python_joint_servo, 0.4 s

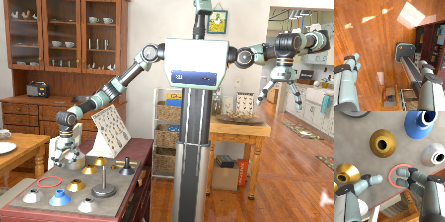R joints 0 44 71 45 -75 12, 399 -555 110, 3 -1 -100, 90 -43 3, 25, tips 0 -22 129, 12 20 130, -12 20 130. L joints 6 106 130 -74 84 -52, 358 373 500, 0 0 -100, 0 -100 0, 126, tips 0 75 145, 12 -74 147, -12 -74 147. Torso joints 938. Base. Camera 1445 175 667, -95 -22 -21, -24 97 5
right.servo_j([0.005, 0.769, 1.240, 0.790, -1.308, 0.212])
right.gripper.move(0.025)
right.move_thumb(0.000, -0.022, 0.129)
right.move_index(0.012, 0.020, 0.130)
right.move_middle(-0.012, 0.020, 0.130)
left.servo_j([0.100, 1.846, 2.266, -1.294, 1.473, -0.903])
left.gripper.move(0.126)
left.move_thumb(0.000, 0.075, 0.145)
left.move_index(0.012, -0.074, 0.147)
left.move_middle(-0.012, -0.074, 0.147)
torso.move(0.938)
base.move(0.000, 0.000, 0.000)

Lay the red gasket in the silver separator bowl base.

right.servo_j([0.033, 0.748, 1.108, 0.787, -1.231, 0.222])
right.gripper.move(0.026)
right.move_thumb(0.000, -0.022, 0.130)
right.move_index(0.012, 0.021, 0.131)
right.move_middle(-0.012, 0.021, 0.131)
